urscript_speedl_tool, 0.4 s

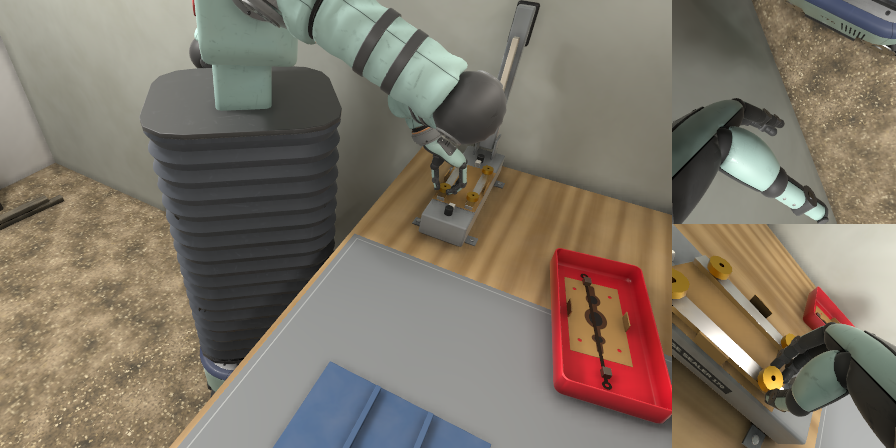R 246 527 766, -1 100 0, 87 1 -49, 15, tips 9 26 104, 20 55 105, 5 51 104. L -321 866 1252, -72 67 18, -69 -71 -13, 81, tips 13 10 103, 18 -89 104, 3 -89 105. Base. Camera 1366, 2 64 77, 100 -3 0

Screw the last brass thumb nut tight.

speedl(in_tool([0.009, -0.007, 0.001, -0.01, 0.02, 0.28]), a=5) # right
rq_move(243) # right
set_thumb([-0.002, -0.007, 0.002]) # right
set_index([0.000, 0.003, 0.001]) # right
set_middle([0.000, 0.003, 0.001]) # right
speedl(in_tool([0.000, 0.000, 0.000, 0.00, 0.00, 0.00]), a=5) # left
rq_move(0) # left
set_thumb([0.000, 0.000, 0.000]) # left
set_index([0.000, 0.000, 0.000]) # left
set_middle([0.000, 0.000, 0.000]) # left
set_base([0.000, 0.000, 0.000])
